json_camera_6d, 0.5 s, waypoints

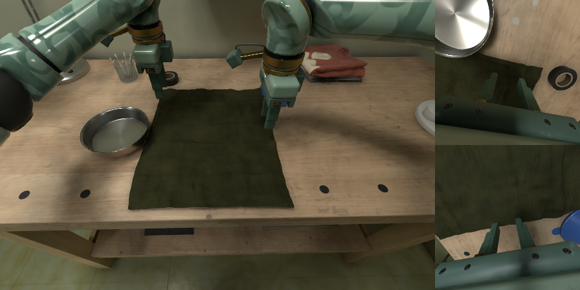R 117 -64 442, 2 64 77, -1 -77 64, 33. L -148 -149 501, 0 63 77, -2 -77 63, 40. Base. Head 0 50. Camera 1234, 0 -64 -77
{"right": {"position": [0.117, -0.064, 0.442], "rotation": [-1.000, 0.021, 0.015, -0.007, -0.767, 0.641], "gripper": 0.033}, "left": {"position": [-0.148, -0.149, 0.501], "rotation": [-1.000, 0.012, -0.014, -0.018, -0.773, 0.634], "gripper": 0.040}, "base": [0.000, 0.000, 0.000], "head": [0.001, 0.873]}

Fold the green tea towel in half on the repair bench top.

{"right": {"position": [0.117, -0.064, 0.442], "rotation": [-1.000, 0.022, 0.015, -0.007, -0.768, 0.641], "gripper": 0.033}, "left": {"position": [-0.144, -0.068, 0.434], "rotation": [-1.000, 0.009, -0.016, -0.017, -0.767, 0.642], "gripper": 0.034}, "base": [0.000, 0.000, 0.000], "head": [0.001, 0.873]}
